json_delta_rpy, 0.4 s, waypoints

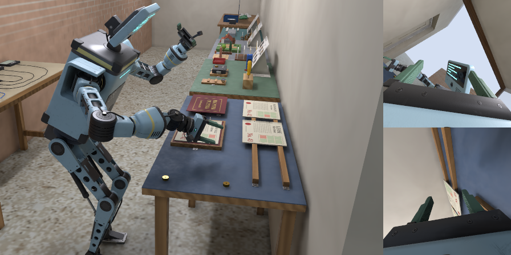R 652 -258 120, 88 30 -36, -37 -1 -93, 70. L 420 308 460, 8 -90 43, -71 25 66, 110. Base. Camera 732 -1765 778, -12 92 -39, 99 14 4

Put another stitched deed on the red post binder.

{"right": {"position": {"x": 0.0, "y": 0.0, "z": 0.4}}, "left": {"position": {"x": 153.3, "y": -30.2, "z": -37.9}, "rotation": {"roll": -11.2, "pitch": 23.2, "yaw": -1.2}}, "base": {"forward": 0.2, "left": -0.2, "turn_left": 0.0}}
